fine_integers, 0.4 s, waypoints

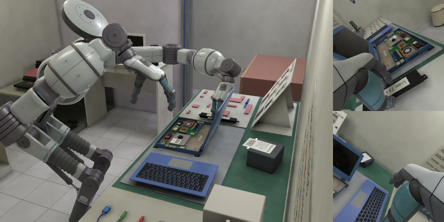R 560 -536 311, 1 0 -100, 97 -25 1, 119, tips 21 -14 152, 30 130 154, 6 130 155. L 825 -43 37, -1 -5 -100, 31 95 -5, 29, tips 21 -32 153, 34 -81 154, 9 -82 155. Base. Camera 718 -1581 754, -9 91 -41, 100 10 -1
56026,-53601,31052,24741,19247,59,11900,2133,-1357,15192,2993,12958,15360,576,13027,15452,82485,-4330,3744,-4894,-30972,732,2879,2134,-3243,15302,3370,-8149,15448,948,-8174,15466,0,0,0

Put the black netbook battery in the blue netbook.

56020,-53588,31079,24740,19246,62,11900,2124,-1353,15192,2996,12954,15362,572,13023,15453,82421,-1567,7133,-4896,-30981,737,1409,2251,-4691,14946,3266,-7331,15246,901,-7426,15220,2,0,0
